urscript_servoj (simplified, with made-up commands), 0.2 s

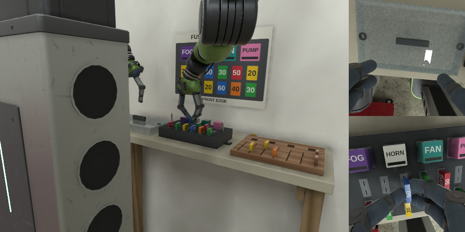R joints -32 8 80 29 -71 118, 448 52 931, 0 -12 -99, -2 -99 12, 2, tips 0 -8 144, 12 11 146, -12 11 146. L joints 27 -4 103 38 -112 72, 405 313 986, 4 1 -100, -1 -100 -1, 80, tips 0 49 145, 12 -48 147, -12 -48 147. Torso joints 834. Base. Camera -296 -344 1118, 83 52 -22, 54 -84 1
right: servoj([-0.5606, 0.1384, 1.4023, 0.5005, -1.2355, 2.0612])
right: rq_move(251)
right: set_thumb([0.000, -0.008, 0.144])
right: set_index([0.012, 0.011, 0.146])
right: set_middle([-0.012, 0.011, 0.146])
left: servoj([0.4670, -0.0781, 1.7923, 0.6695, -1.9519, 1.2564])
left: rq_move(93)
left: set_thumb([0.000, 0.049, 0.145])
left: set_index([0.012, -0.048, 0.147])
left: set_middle([-0.012, -0.048, 0.147])
set_torso([0.834])
set_base([0.000, 0.000, 0.0000])

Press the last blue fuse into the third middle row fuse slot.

right: servoj([-0.5594, 0.1382, 1.3971, 0.5052, -1.2281, 2.0552])
right: rq_move(255)
right: set_thumb([0.000, 0.019, 0.127])
right: set_index([0.012, -0.015, 0.132])
right: set_middle([-0.012, -0.015, 0.132])
left: rq_move(92)
left: set_thumb([0.000, 0.049, 0.146])
set_base([0.000, 0.000, 0.0003])
